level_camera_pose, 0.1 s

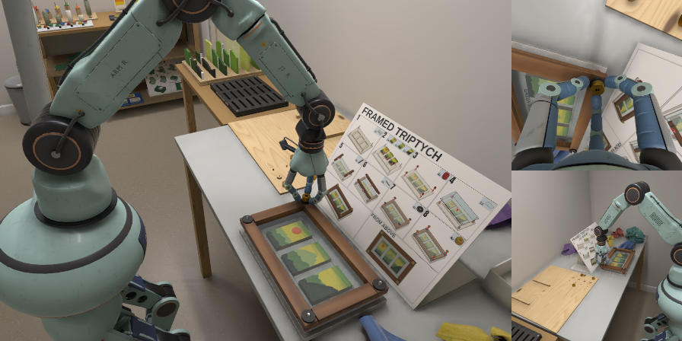R 127 602 714, 0 100 0, 98 0 19, 27, tips 0 -22 147, 19 11 147, -19 10 147. Base. Camera 1478, 0 59 81, 100 1 0
R532650428500600500598500519027t500500500i500500500m500500500 B500500500

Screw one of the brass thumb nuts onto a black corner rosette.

R532650428500600500578500562027
